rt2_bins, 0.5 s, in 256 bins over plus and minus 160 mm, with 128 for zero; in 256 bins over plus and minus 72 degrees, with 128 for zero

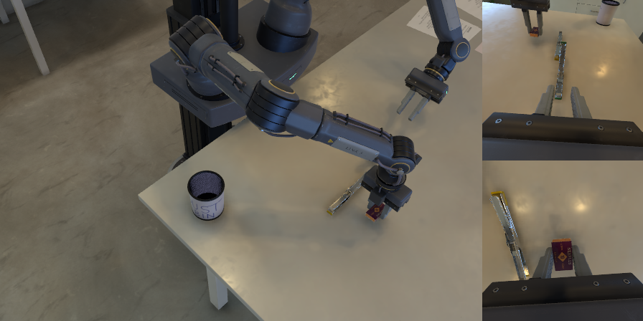R 616 -98 797, 0 0 -100, 100 -3 0, 31. L 493 193 843, 2 -86 -51, -100 -2 0, 28. Base. Camera 864 -846 1923, -43 43 -79, 71 70 0

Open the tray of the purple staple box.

0 66 161 192 128 129 135 187 112 56 193 138 128 133 208 128 128 128
